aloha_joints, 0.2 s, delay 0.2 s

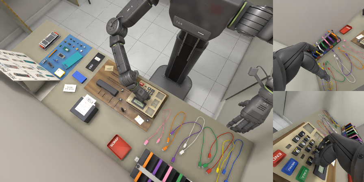R joints 49 32 -73 87 84 -55 -50, 466 -42 884, 0 0 -100, -2 100 0, 9, tips 15 24 91, 15 53 91, 6 37 54, -8 36 48, -18 35 44. L joints 128 89 -107 131 79 -77 43, 423 332 1208, 0 0 -100, -100 0 0, 81, tips 13 10 103, 18 -89 104, 3 -90 105, -11 -90 102, -24 -88 86. Torso joints 830. Base. Camera 711 111 1738, -28 -23 -93, -58 81 -3
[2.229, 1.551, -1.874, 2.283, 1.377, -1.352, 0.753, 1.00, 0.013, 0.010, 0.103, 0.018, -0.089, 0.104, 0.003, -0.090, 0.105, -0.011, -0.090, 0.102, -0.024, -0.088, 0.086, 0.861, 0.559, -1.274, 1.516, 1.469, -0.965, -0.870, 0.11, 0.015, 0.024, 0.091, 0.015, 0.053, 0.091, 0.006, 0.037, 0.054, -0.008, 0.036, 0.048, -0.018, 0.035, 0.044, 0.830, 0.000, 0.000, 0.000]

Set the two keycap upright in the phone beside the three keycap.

[2.228, 1.552, -1.875, 2.284, 1.377, -1.351, 0.754, 1.00, 0.013, 0.010, 0.103, 0.018, -0.089, 0.104, 0.003, -0.090, 0.105, -0.011, -0.090, 0.102, -0.024, -0.088, 0.086, 0.916, 0.441, -1.281, 1.251, 1.691, -1.166, -0.978, 0.00, 0.015, 0.027, 0.089, 0.015, 0.049, 0.090, 0.006, 0.037, 0.054, -0.008, 0.035, 0.049, -0.018, 0.035, 0.044, 0.831, 0.000, 0.000, 0.000]
